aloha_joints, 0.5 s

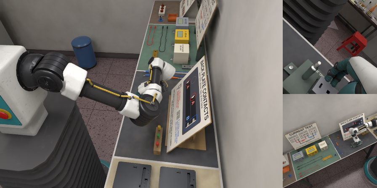R joints 1 55 90 94 -96 -96, 311 -419 47, -3 4 -100, -16 99 4, 31, tips 15 25 124, 24 72 125, 6 69 125, -10 43 56, -22 42 51. Torso joints 394. Base. Camera -442 -538 877, 69 13 -71, 13 -99 -5
[0.011, 0.959, 1.578, 1.634, -1.684, -1.678, 0.32, 0.015, 0.025, 0.124, 0.024, 0.072, 0.125, 0.006, 0.069, 0.125, -0.010, 0.043, 0.056, -0.022, 0.042, 0.051, 0.394, 0.000, 0.000, 0.000]

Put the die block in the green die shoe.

[0.000, 0.969, 1.553, 1.684, -1.655, -1.732, 0.17, 0.019, 0.052, 0.115, 0.023, 0.059, 0.122, 0.006, 0.055, 0.120, -0.011, 0.042, 0.056, -0.022, 0.042, 0.051, 0.394, 0.000, 0.000, 0.000]
